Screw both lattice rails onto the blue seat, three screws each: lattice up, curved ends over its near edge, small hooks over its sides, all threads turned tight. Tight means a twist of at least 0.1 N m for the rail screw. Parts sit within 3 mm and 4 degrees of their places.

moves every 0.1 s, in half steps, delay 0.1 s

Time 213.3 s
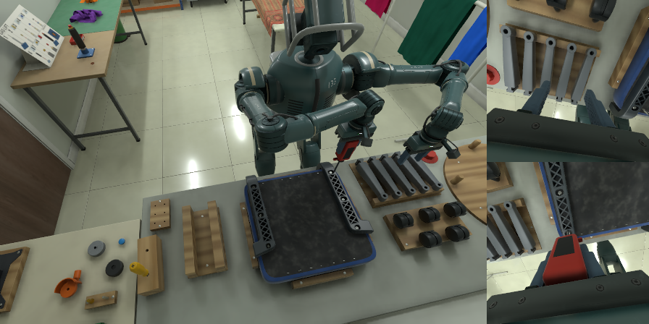C555 R586676388500600500402500480042e516625361 L650691383500600499402500480060e688642448

R500522510
R500518503
R500514500
R500512500
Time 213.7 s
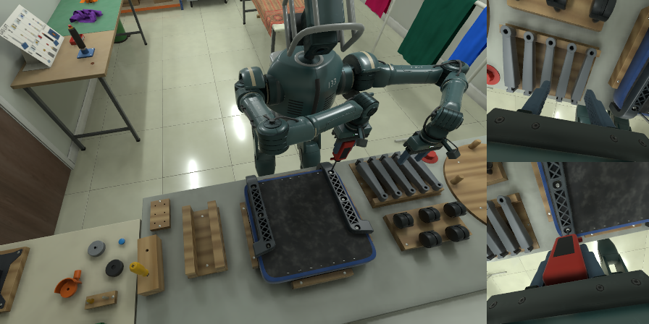C555 R586681390500600500402500480042e517627361 L650691383500600499402500480060e688642448

R500512500
R500514500
R499516498
hold
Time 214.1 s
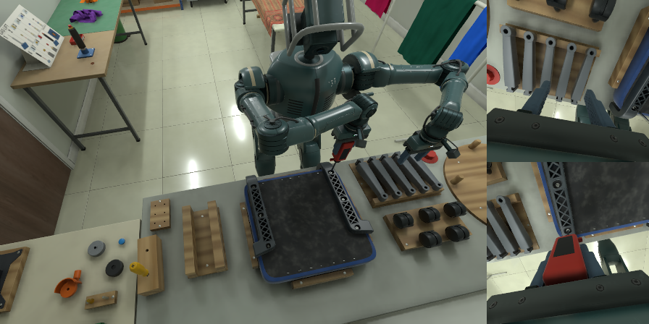C555 R586682390500600500402500480042e517627361 L650690383501600499402500480060e688642448

R499518498
hold
hold
hold
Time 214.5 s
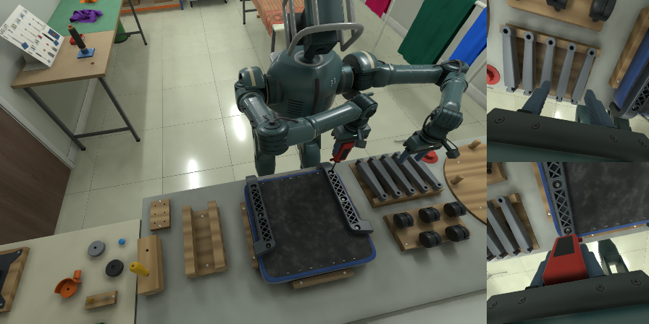C555 R586682390500600500402500480042e517628361 L650691383501600499402500480060e688642448

hold
hold
hold
hold
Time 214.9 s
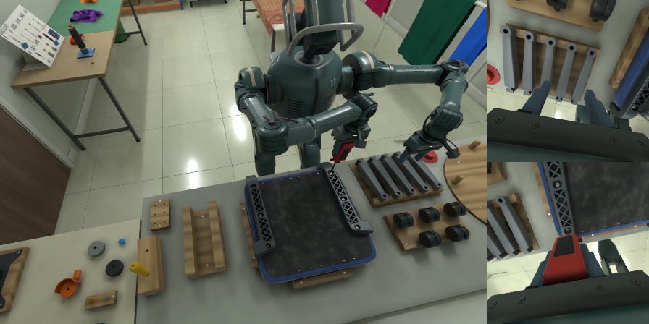C555 R586683390500600500402500480042e517628361 L650691383501600499402500480060e688642448

R500516500
hold
R499516498
R499516498
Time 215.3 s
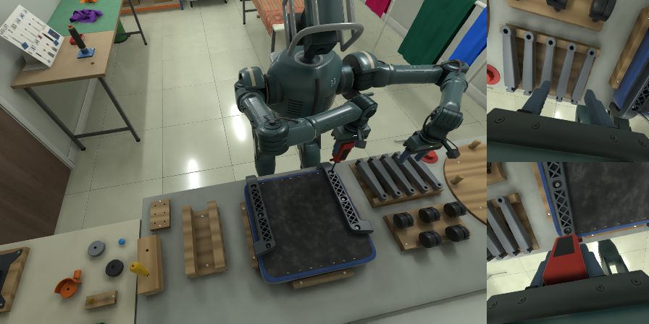C555 R586683390500600500402500480042e517628361 L650691383501600499402500480060e688642448

hold
hold
hold
hold
